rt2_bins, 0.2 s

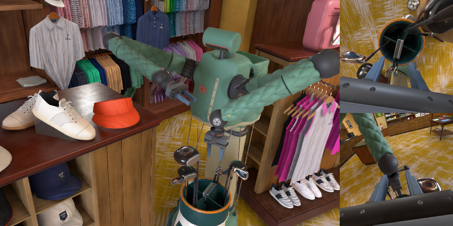R 521 198 1403, -10 95 -28, 99 10 0, 40. L 470 346 1142, 1 5 -100, 26 -96 -4, 54. Camera 1481 1074 1996, -61 -65 -46, -74 67 5

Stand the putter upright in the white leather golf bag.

0 128 128 128 128 128 128 162 127 128 128 128 128 128 131
